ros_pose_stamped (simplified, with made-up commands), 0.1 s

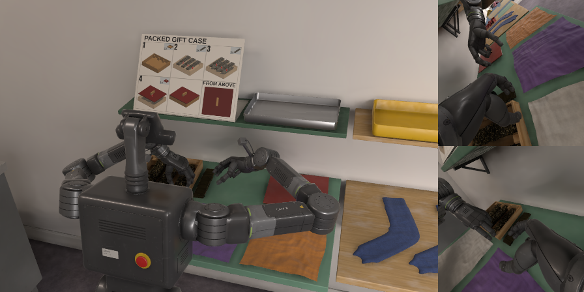R 473 -101 891, -41 69 -59, 90 42 -13, 63, tips 15 7 124, 24 86 125, 7 86 125, -10 40 66, -21 39 60. L 462 57 839, 1 0 -100, -15 99 0, 50, tips 15 -14 125, 24 -79 125, 6 -79 126, -10 -40 66, -21 -39 59. Base. Camera -766 -547 1788, 82 29 -50, 31 -95 -5
right_pose: {position: {x: 0.4728, y: -0.1015, z: 0.8911}, orientation: {x: -0.503, y: -0.737, z: -0.193, w: 0.408}}
right_gripper: {position: 0.0635}
right_thumb: {thumb_x: 0.0150, thumb_y: 0.0074, thumb_z: 0.1245}
right_index: {index_x: 0.0237, index_y: 0.0859, index_z: 0.1254}
right_middle: {middle_x: 0.0066, middle_y: 0.0858, middle_z: 0.1254}
right_ring: {ring_x: -0.0097, ring_y: 0.0399, ring_z: 0.0657}
right_little: {little_x: -0.0212, little_y: 0.0391, little_z: 0.0596}
left_pose: {position: {x: 0.4621, y: 0.0566, z: 0.8392}, orientation: {x: -0.077, y: 0.997, z: -0.001, w: 0.006}}
left_gripper: {position: 0.0496}
left_thumb: {thumb_x: 0.0147, thumb_y: -0.0142, thumb_z: 0.1246}
left_index: {index_x: 0.0241, index_y: -0.0787, index_z: 0.1253}
left_middle: {middle_x: 0.0059, middle_y: -0.0790, middle_z: 0.1256}
left_ring: {ring_x: -0.0098, ring_y: -0.0399, ring_z: 0.0660}
left_little: {little_x: -0.0210, little_y: -0.0389, little_z: 0.0592}
base: {forward: 0.0000, left: 0.0000, turn_left: 0.000}

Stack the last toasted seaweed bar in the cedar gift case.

right_pose: {position: {x: 0.4724, y: -0.1067, z: 0.8975}, orientation: {x: -0.538, y: -0.682, z: -0.206, w: 0.451}}
right_gripper: {position: 0.0634}
right_thumb: {thumb_x: 0.0150, thumb_y: 0.0073, thumb_z: 0.1245}
right_index: {index_x: 0.0240, index_y: 0.0856, index_z: 0.1259}
right_middle: {middle_x: 0.0065, middle_y: 0.0860, middle_z: 0.1254}
right_little: {little_x: -0.0207, little_y: 0.0392, little_z: 0.0592}
left_pose: {position: {x: 0.4683, y: 0.0374, z: 0.8343}, orientation: {x: -0.054, y: 0.999, z: -0.001, w: 0.006}}
left_thumb: {thumb_x: 0.0148, thumb_y: -0.0140, thumb_z: 0.1246}
left_index: {index_x: 0.0240, index_y: -0.0789, index_z: 0.1254}
left_middle: {middle_x: 0.0059, middle_y: -0.0790, middle_z: 0.1255}
left_ring: {ring_x: -0.0098, ring_y: -0.0400, ring_z: 0.0655}
left_little: {little_x: -0.0207, little_y: -0.0389, little_z: 0.0593}
